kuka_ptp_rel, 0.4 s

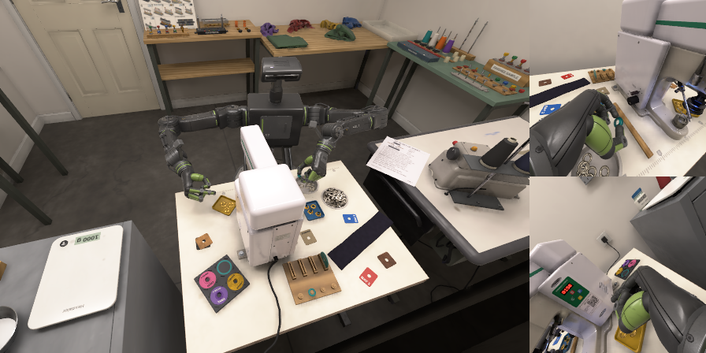R joints 96 74 -85 96 122 -21 55, 584 -285 857, 34 92 -17, 94 -35 0, 0, tips 21 44 80, 17 48 125, 6 44 74, -10 40 66, -22 39 60. L joints 121 44 -99 108 83 -46 92, 518 36 843, 10 -67 -74, -100 -6 -8, 7, tips 18 -31 107, 18 -61 107, 6 -44 68, -10 -41 61, -22 -40 55. Torso joints 52. Base. Camera 1123 -174 1515, -68 9 -73, 8 100 4

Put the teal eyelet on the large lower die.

R: PTP_REL {A1 -0.03, A2 0.02, A3 -0.02, A4 0.03, A5 0.03, A6 0.05, A7 -0.04}
L: PTP_REL {A1 -0.61, A2 -11.73, A3 0.80, A4 4.57, A5 -16.84, A6 -5.11, A7 32.11}
L: GRIP(3.9)
